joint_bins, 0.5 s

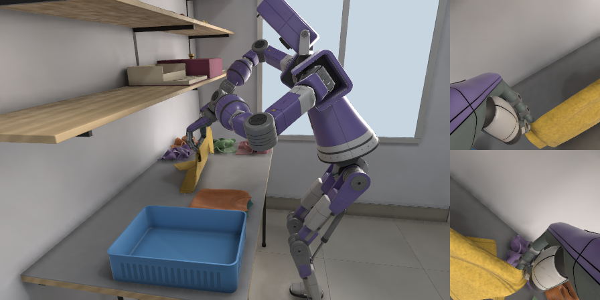R joints -32 137 30 111 52 -33 85, 548 -218 204, 3 0 -100, 100 9 3, 0, tips 13 55 118, 24 54 124, 4 60 126, -12 53 122. L joints 77 49 -58 120 36 -88 64, 513 169 205, 3 1 -100, -100 -9 -3, 0, tips 13 -48 121, 21 -56 125, 3 -55 126, -12 -49 122. Torso joints 452. Base. Camera 227 1278 569, 15 -94 -32, -99 -14 -3

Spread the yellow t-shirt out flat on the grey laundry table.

118 101 135 159 76 104 154 0 128 128 128 128 128 128 128 128 128 128 128 128 108 140 124 157 105 129 147 0 128 128 128 128 128 128 128 128 128 128 128 128 128 128 128 128
